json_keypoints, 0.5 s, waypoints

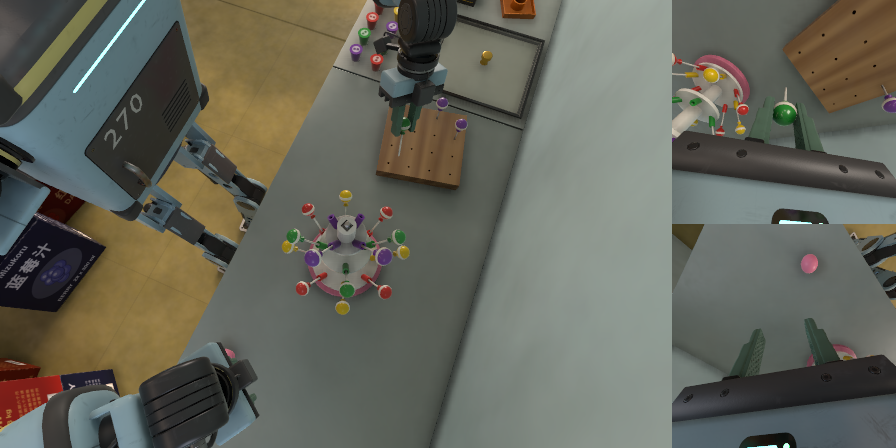R 409 -343 1008, -1 0 -100, -82 57 0, 50. L 498 200 987, 9 -31 -95, 67 72 -17, 25. Base. Camera 532 -232 1609, -13 29 -95, 93 37 -1
{"right": {"points": [410.0, -343.0, 1127.8, 438.1, -363.3, 1007.6, 380.1, -323.3, 1007.9]}, "left": {"points": [486.4, 237.1, 1100.1, 512.7, 216.1, 982.8, 482.7, 184.0, 990.3]}, "base": [0.0, 0.0, 0.000]}

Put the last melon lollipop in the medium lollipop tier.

{"right": {"points": [410.0, -343.2, 1127.7, 438.1, -363.5, 1007.6, 380.1, -323.5, 1007.9]}, "left": {"points": [422.5, 131.0, 1119.2, 455.4, 82.2, 1012.7, 427.2, 55.7, 1023.8]}}
